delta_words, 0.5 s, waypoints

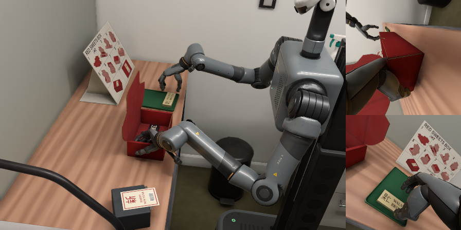R 40 850 1474, 0 100 -1, -98 1 19, 57, tips 17 10 123, 27 83 124, 6 83 124, -16 84 121. L -77 894 1055, -77 63 5, -14 -9 -99, 24, tips 17 -26 124, 25 -67 124, 6 -67 125, -14 -67 121. Base. Camera 931, 3 56 82, 100 -6 0

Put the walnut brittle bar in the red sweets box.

R left 6 down 51 away 4 cw 1 open 1t500500500i500500500m500500500r500500500 L right 0 close 1t500500500i500500500m500501500r500500500 B500500500
